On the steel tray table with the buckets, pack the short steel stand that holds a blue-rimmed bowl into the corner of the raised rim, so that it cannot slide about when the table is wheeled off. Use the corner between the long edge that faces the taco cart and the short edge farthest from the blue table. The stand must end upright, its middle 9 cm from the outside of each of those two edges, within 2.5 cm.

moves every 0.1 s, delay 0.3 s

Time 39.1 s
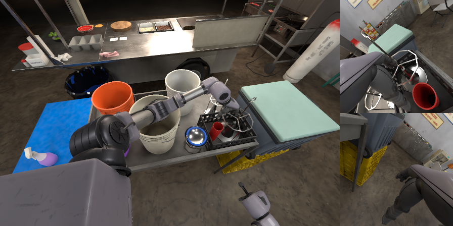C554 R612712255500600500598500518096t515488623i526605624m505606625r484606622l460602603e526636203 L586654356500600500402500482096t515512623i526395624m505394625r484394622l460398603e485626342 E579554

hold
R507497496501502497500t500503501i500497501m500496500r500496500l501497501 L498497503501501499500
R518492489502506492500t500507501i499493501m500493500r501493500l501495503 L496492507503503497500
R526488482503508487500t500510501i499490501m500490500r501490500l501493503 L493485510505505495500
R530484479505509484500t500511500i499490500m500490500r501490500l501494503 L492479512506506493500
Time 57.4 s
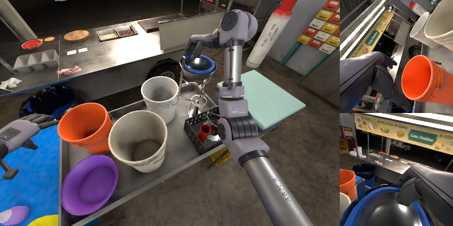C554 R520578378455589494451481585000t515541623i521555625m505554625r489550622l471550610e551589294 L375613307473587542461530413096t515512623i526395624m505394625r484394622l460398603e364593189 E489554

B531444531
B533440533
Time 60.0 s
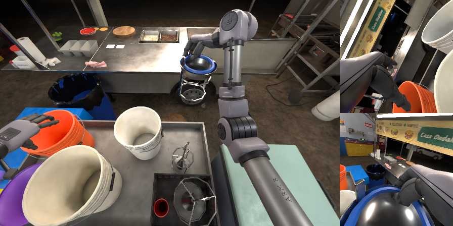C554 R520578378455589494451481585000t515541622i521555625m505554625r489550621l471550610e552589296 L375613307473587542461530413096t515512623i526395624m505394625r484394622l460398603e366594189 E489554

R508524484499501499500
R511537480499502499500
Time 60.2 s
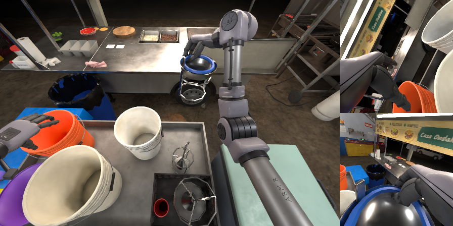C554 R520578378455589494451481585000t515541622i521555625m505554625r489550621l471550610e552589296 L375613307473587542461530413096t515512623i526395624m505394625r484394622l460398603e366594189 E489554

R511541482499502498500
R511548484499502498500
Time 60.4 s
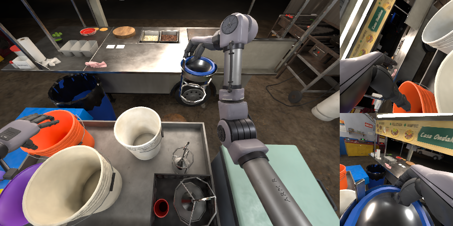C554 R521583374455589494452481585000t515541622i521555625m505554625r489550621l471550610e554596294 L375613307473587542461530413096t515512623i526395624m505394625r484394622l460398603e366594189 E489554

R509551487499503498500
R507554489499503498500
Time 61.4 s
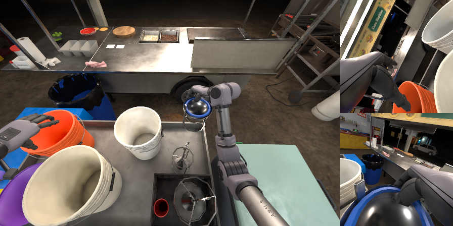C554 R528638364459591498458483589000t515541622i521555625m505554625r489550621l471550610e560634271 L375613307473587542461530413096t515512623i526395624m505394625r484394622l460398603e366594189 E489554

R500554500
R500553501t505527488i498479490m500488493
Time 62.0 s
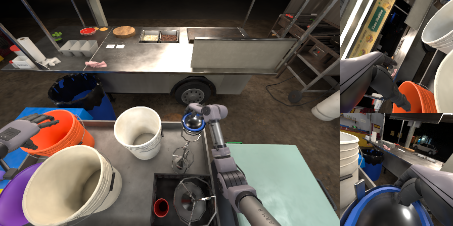C554 R528673364459591498458483589000t515540623i521554625m505554625r489550621l471550610e560640263 L375613307473587542461530413096t515512623i526395624m505394625r484394622l460398603e366594189 E489554

R507519507
R504515503
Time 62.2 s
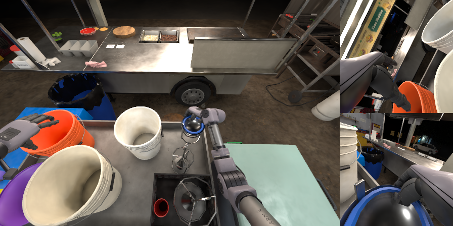C554 R530680365459591498458483589000t515540623i521554625m505554624r489550621l471550610e561639264 L375613307473587542461530413096t515512623i526395624m505394625r484394622l460398603e366594189 E489554

R502511501
R501505501
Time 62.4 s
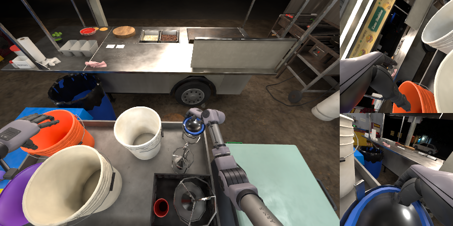C554 R532684366459591498458483589000t515540623i521554625m505554624r489550621l471550610e561638265 L375613307473587542461530413096t515512623i526395624m505394625r484394622l460398603e366594189 E489554

hold
R500500500
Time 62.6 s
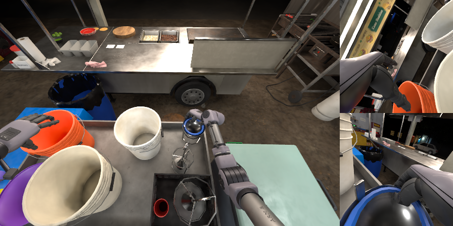C554 R532688367459591498458483589000t515540623i521554625m505554624r489550621l471550610e561637267 L375613307473587542461530413096t515512623i526395624m505394625r484394622l460398603e366594189 E489554

hold
R500501500500500500500t504521492i499485494m500491496r500494497
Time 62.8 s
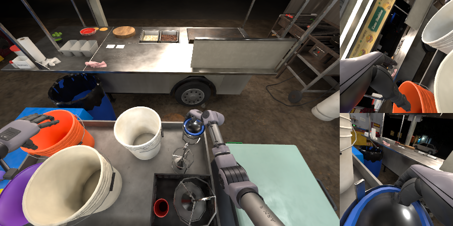C554 R532688367459591498458483589000t515540623i521554625m505554624r489550621l471550610e561637267 L375613307473587542461530413096t515512623i526395624m505394625r484394622l460398603e366594189 E489554

Rt501507498i500495498m500497499r500498499
Rt500499500i500501500m500501500r500501500
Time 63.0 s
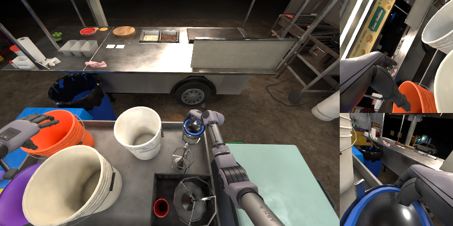C554 R532688367459591498458483589000t515540623i521554625m505554624r489550621l471550610e561637267 L375613307473587542461530413096t515512623i526395624m505394625r484394622l460398603e366594189 E489554

Rl500501500
Rm500501500r500501500l500502500
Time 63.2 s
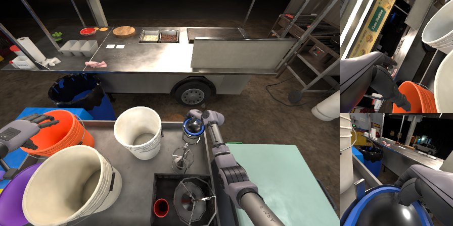C554 R532688367459591499458482589000t515540623i521555625m505554625r489550621l471550610e561637267 L375613307473587542461530413096t515512623i526395624m505394625r484394622l460398603e366594189 E489554

Rt500500499i500501500m500501500r500501500
Rt500498500i500503500m500503500r500503500l499504500
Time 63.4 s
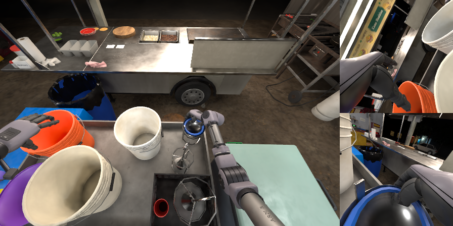C554 R532688367459591499458482589003t515538623i521556625m505555625r489551621l471551610e562637267 L375613307473587542461530413096t515512623i526395624m505394625r484394622l460398603e366594189 E489554

Rt500493500i501509500m500508500r499508500l499504499
Rt500487501i501511500m500511500r499514500l497512500
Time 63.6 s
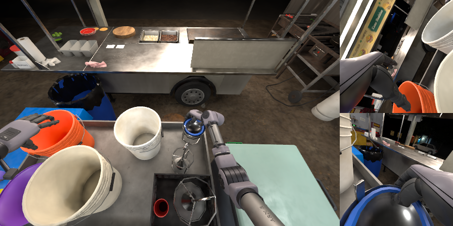C554 R532688367459591499458483589003t515537623i521556625m505556625r489552621l471552610e561637267 L375613307473587542461530413096t515512623i526395624m505394625r484394622l460398603e366594189 E489554

Rt500490501l497515500
Rt500495501r499509501
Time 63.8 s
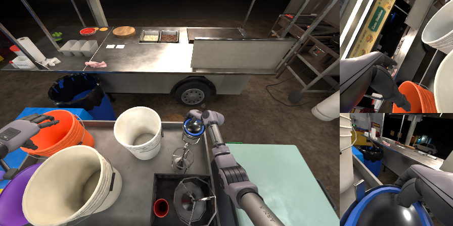C554 R532688367459591498458483589006t515536623i521558625m505557625r489553621l471554609e561637267 L375613307473587542461530413096t515512623i526395624m505394625r484394622l460398603e366594189 E489554

hold
R500499500i500501500m500501500
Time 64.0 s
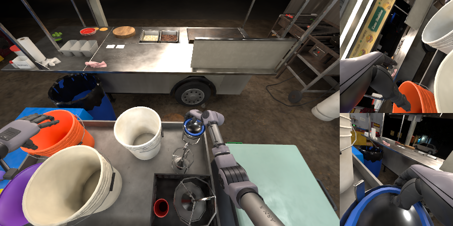C554 R532688367459591498458483589025t515527624i522566625m505566625r488564621l468564609e561637267 L375613307473587542461530413096t515512623i526395624m505394625r484394622l460398603e366594189 E489554

R500491500t500496500i500504500m500505500r500504500l499504500
R500480500t500493500i501508500m500508500r499508500l499507500
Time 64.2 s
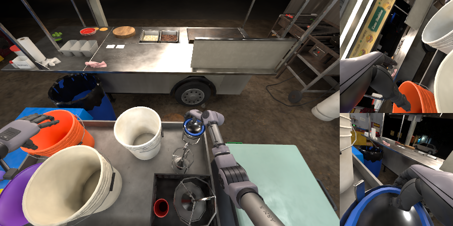C554 R532688367459591498458483589027t515526624i522568625m505567625r487568622l467569609e561637267 L375613307473587542461530413096t515512623i526395624m505394625r484394622l460398603e366594189 E489554

R501470500t500492500m500508500l499507500
R501464499t500495500
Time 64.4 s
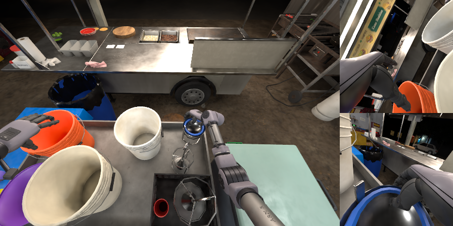C554 R532687367459591498458483589029t515525624i522569625m505569625r487569622l467570609e561637267 L375613307473587542461530413096t515512623i526395624m505394625r484394622l460398603e366594189 E489554

R504458497i500502500
R509454495
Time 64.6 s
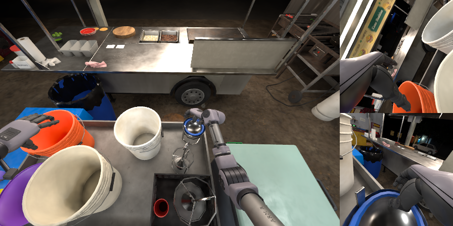C554 R532681367459591499458483589040t515520624i523575625m505575625r487575622l466575609e562638266 L375613307473587542461530413096t515512623i526395624m505394625r484394622l460398603e366594189 E489554

R516456490
R521462486
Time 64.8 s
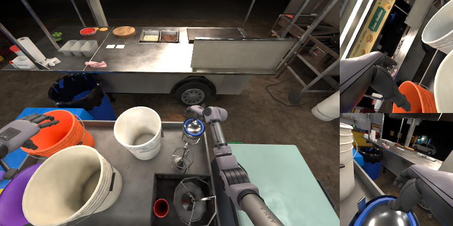C554 R533672366459591499458483589043t515518624i523576625m505577625r487576622l466577609e563638265 L375613307473587542461530413096t515512623i526395624m505394625r484394622l460398603e366594189 E489554

R524471483
R523480484
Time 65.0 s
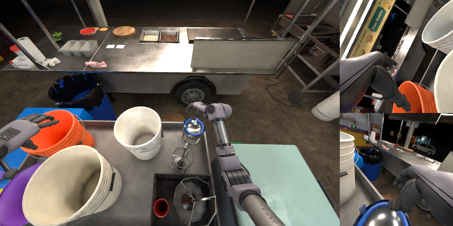C554 R536663364459591499458483589044t515518624i523576625m505577625r487576622l466577609e566639265 L375613307473587542461530413096t515512623i526395624m505394625r484394622l460398603e366594189 E489554

R514489490
hold
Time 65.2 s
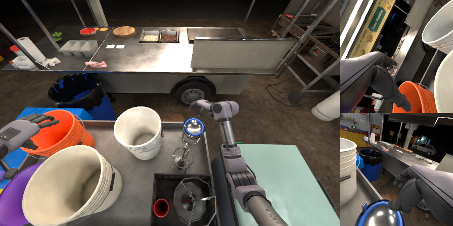C554 R541656361459591499458482589044t515517624i523576625m505577625r487576622l466577609e572639263 L375613307473587542461530413096t515512623i526395624m505394625r484394622l460398603e366594189 E489554

R500500500
hold
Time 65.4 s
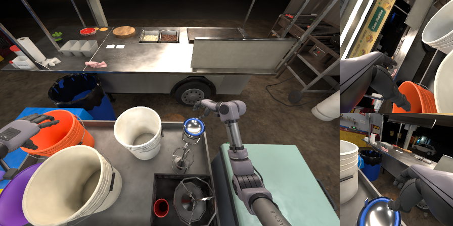C554 R544653358459591499458483589044t515517624i523576625m505577625r487576622l466577609e576640261 L375613307473587542461530413096t515512623i526395624m505394625r484394622l460398603e366594189 E489554

hold
hold
